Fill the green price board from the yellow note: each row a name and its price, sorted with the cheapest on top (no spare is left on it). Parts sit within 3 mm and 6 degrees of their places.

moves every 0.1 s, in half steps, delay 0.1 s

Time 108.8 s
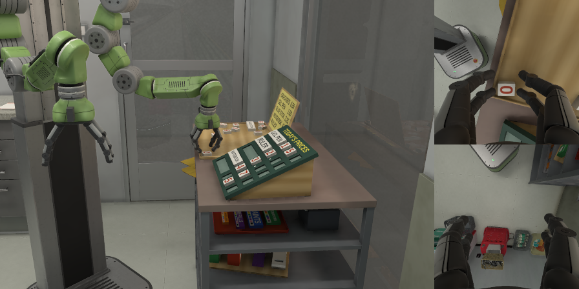C519 R414588487500600500599500517126t518426647i518574647m482574647r482426647e364546541 L487632633494598518595500532039t518528647i518473647m482473646r482527646e415566635

L504502504
L510500504
L512500506
L512502506
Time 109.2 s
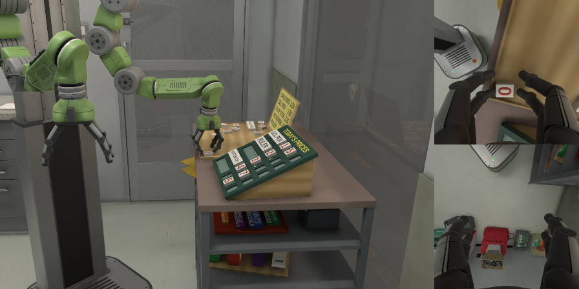C519 R414588487500600500599500517126t518426647i518574647m482574647r482426647e364546541 L489633634494598518595500533039t518528647i518473647m482473646r482527646e416566634

L508504504
L502506502t500496500i500503500m500502501r500498501
Lt500496499i500505499m500504500r500496500
L498502502t500485495i500520493m500520494r500480494
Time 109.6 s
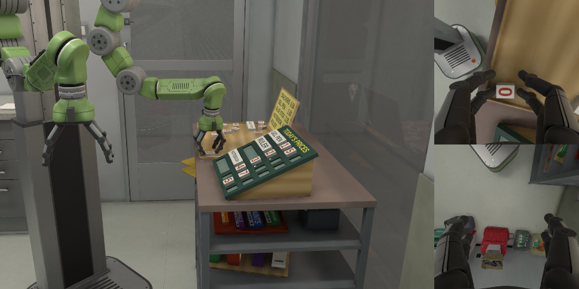C519 R414588487500600500599500517126t518426647i518574647m482574647r482426647e364546541 L490634635494598518595500532036t518526647i518474647m482473647r482526647e418567634

Lt500498499i500502499m500502499r500498499
L498498500t500491497i500512496m500515495r500485495
L498488500t500506503i500492504m500500501r500500501
L498476500t500505502i500493503m500501501
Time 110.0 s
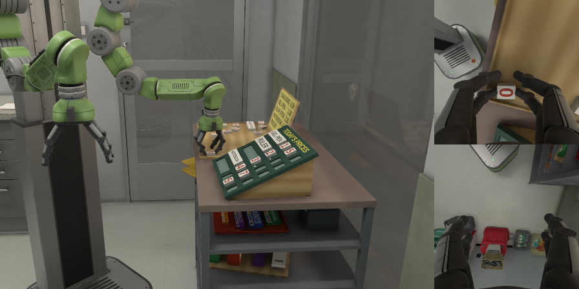C519 R414588487500600500599500517126t518426647i518574647m482574647r482426647e364546541 L490634635494598518595500532015t518517644i518485643m482477646r482523646e418567634

L498462500
L498456500
L498468502i500499500
Lr500498499
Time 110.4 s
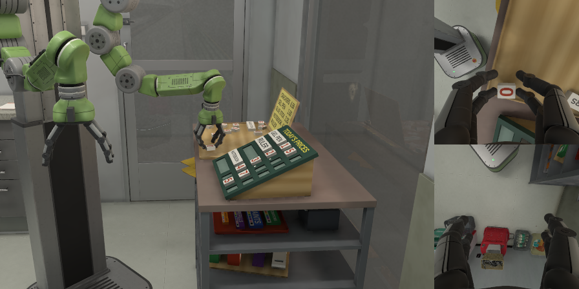C519 R414588487500600500599500517126t518426647i518574647m482574647r482426647e364546541 L490626634494598518595500532030t518523646i518477647m482476647r482525647e417565634

Lm500502500r500497499
hold
Lm500503499
L498498496
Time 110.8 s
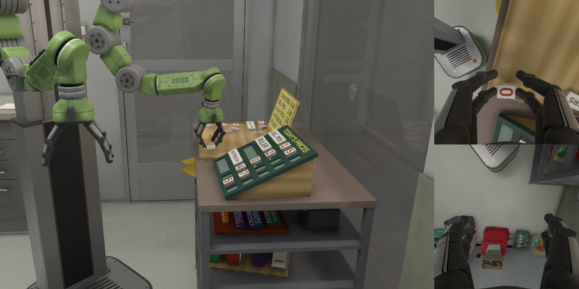C519 R414588487500600500599500517126t518426647i518574647m482574647r482426647e364546541 L490626635494598518595500532030t518523647i518477647m482475647r482524647e418565634

L501492476500500498500r500497499
L506486450502502496500m500503499
L510482424502504490500
L511482408502506486500m500504499
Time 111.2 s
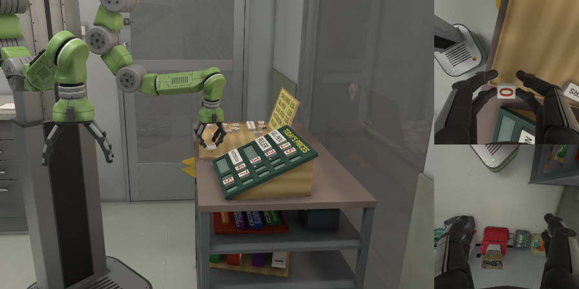C519 R414588487500600500599500517126t518426647i518574647m482574647r482426647e364546541 L491624628496598519595498532030t518523647i518477647m482476647r482524647e419565634

L513482398502508486500r500496499
L513484394502508486500
L513486394500506484500
L511488396500506484500
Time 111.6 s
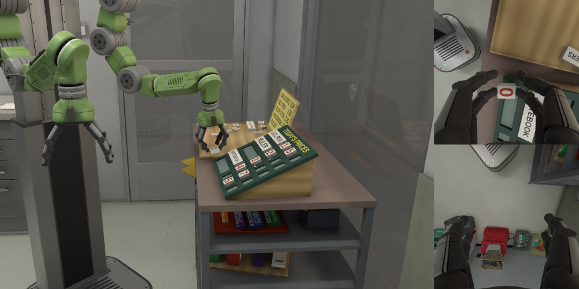C519 R414588487500600500599500517126t518426647i518574647m482574647r482426647e364546541 L494621607507598521596487527030t518523647i518477647m482476647r482524647e421565630

L511490394502508484500
L513490394502508484500
L513492394502506484500m500505498r500495499
L513494394502506486500
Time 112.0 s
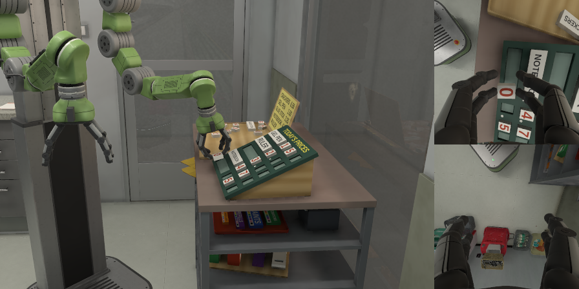C519 R414588487500600500599500517126t518426647i518574647m482574647r482426647e364546541 L498619585519596522595476522030t518523647i518477647m482476647r482524647e427565623

L513498394502508486500
L513500396502508484500
L513504398502508484500
L515510399502506484500m500505499
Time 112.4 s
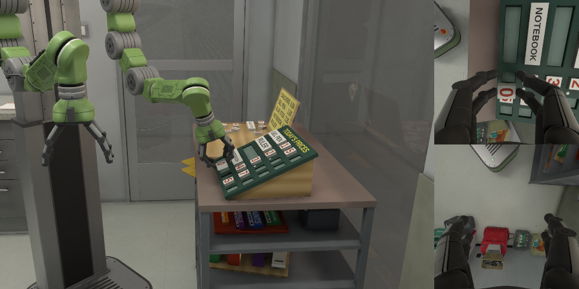C519 R414588486500600500599500517126t518426647i518574647m482574647r482426647e364546541 L501619563530592524592466517030t518523647i518477647m482477646r482524647e433562610

L515518413502506488500r500494499
L516526433500504490500
L517532461500504494500
L518532485m500505500
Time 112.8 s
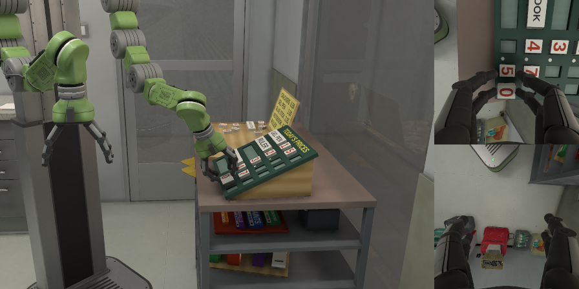C519 R414588486500600500599500517126t518426647i518574647m482574647r482426647e364546542 L504623546538589524590458513030t518523647i518477647m482476646r482524647e438558596

L512520502
L504506506
hold
Lm500506498
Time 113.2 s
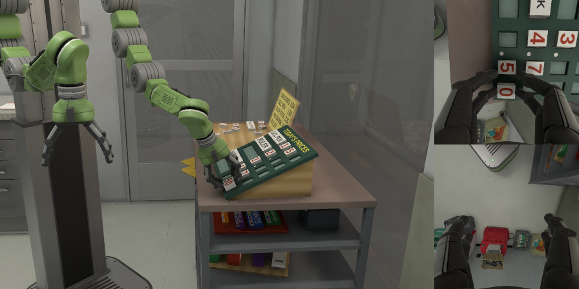C519 R414588487500600500599500517126t518426647i518574647m482574647r482426647e364546542 L506627545539589524590458512030t518523647i518477647m482476647r482523647e439557593

hold
hold
L500500502m500506498
hold
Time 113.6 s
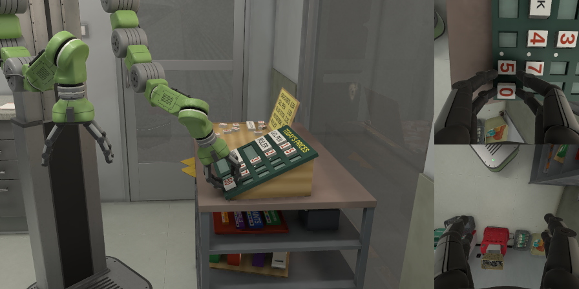C519 R414588486500600500599500517126t518426647i518574647m482574647r482426647e364546542 L506627545539589524590458512030t518523647i518477647m482476647r482524647e439557593

hold
Lm500506498
Lr500494498
hold
L500500504
L504504504
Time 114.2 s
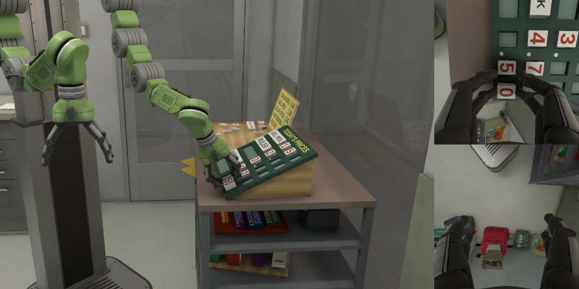C519 R414588486500600500599500517126t518426647i518574647m482574647r482426647e364546542 L506627545539589524590458512030t518523647i518477647m482476646r482523647e440557593

L506508504m500507499
L506510504
L504506502
hold
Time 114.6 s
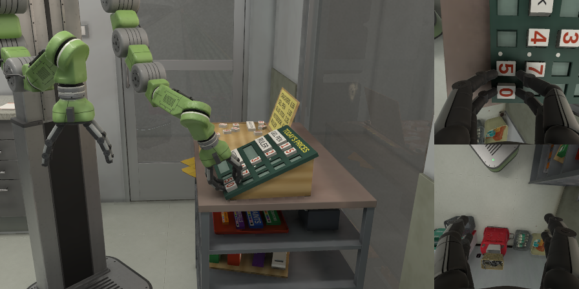C519 R414588486500600500599500517126t518426647i518574647m482574647r482426647e364546542 L508629545539589524590458512030t518523647i518477647m482476647r482523646e440556593

Lm500507498r500494499
L500502504
hold
hold
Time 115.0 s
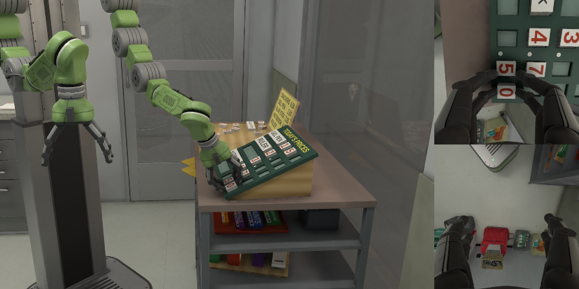C519 R414588486500600500599500517126t518426647i518574647m482574647r482426647e364546542 L508629545539589524590458512030t518523647i518477647m482476647r482523647e441556593

Lt500505500i500495500m500502499r500499499
Lm500501499r500500499
Lm500500499r500501499
Lm500499499r500501499
L498498502t500502500i500497500m500497500r500503500
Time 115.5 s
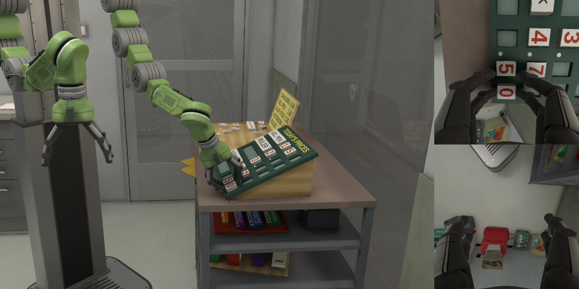C519 R414588486500600500599500517126t518426647i518574647m482574647r482426647e364546541 L508629545539589524590458512039t518528647i518473647m482476646r482525646e441556593

L496496502m500496500r500504500
L492488500m500496501r500505501
L488478500m500497501
L484468514498496498500t500499500i500501500m500499501r500501501
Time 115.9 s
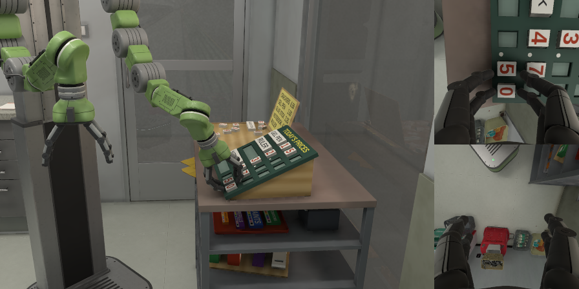C519 R414588486500600500599500517126t518426647i518574647m482574647r482426647e364546542 L507628545539589524590458512044t518530647i518470647m482472646r482529646e440557593

L481464539496490498500
L484470567490476496500
L489478584480460497500
L493488598474448495500
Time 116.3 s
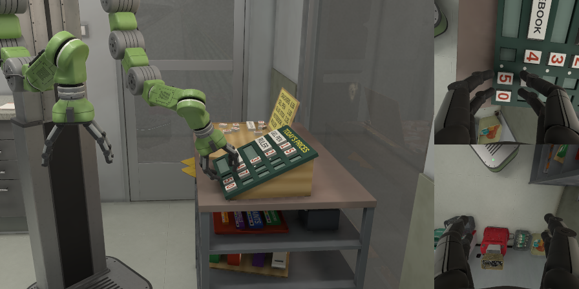C519 R414588486500600500599500517126t518426647i518574647m482574647r482426647e364546542 L504622554538590523587457524042t518529647i518471647m482471647r482529647e436560601

L493492608472438495500
L494494614472434495500
L494494614472432495500
L494498614474430495500
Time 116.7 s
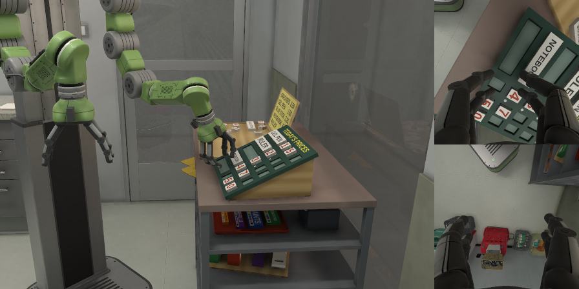C519 R414588487500600500599500517126t518426647i518574647m482574647r482426647e364546541 L502620576532593519566464566042t518529647i518471647m482471647r482529647e429567617

L493498612476430495500
L494500614476430497500
L494500614476432497500
L494500614478430499500
